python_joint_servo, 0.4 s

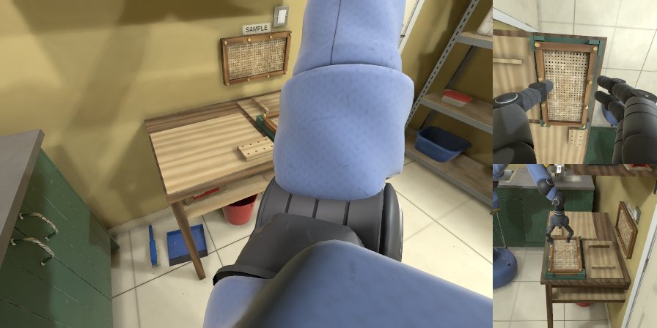R joints -16 137 -92 78 32 55 -28, 146 -1107 237, 1 0 -100, -80 59 -1, 76, tips 0 -50 176, 15 48 178, -15 49 178. Torso joints 560. Base. Head -63 42. Camera 90 -84 582, 34 -66 -67, -89 -45 0
arm.servo_j([-0.279, 2.391, -1.610, 1.358, 0.562, 0.954, -0.486])
arm.gripper.move(0.076)
arm.move_thumb(0.000, -0.050, 0.176)
arm.move_index(0.015, 0.048, 0.178)
arm.move_middle(-0.015, 0.049, 0.178)
torso.move(0.560)
base.move(0.000, 0.000, 0.000)
head.move(-1.098, 0.729)

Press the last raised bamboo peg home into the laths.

finish()
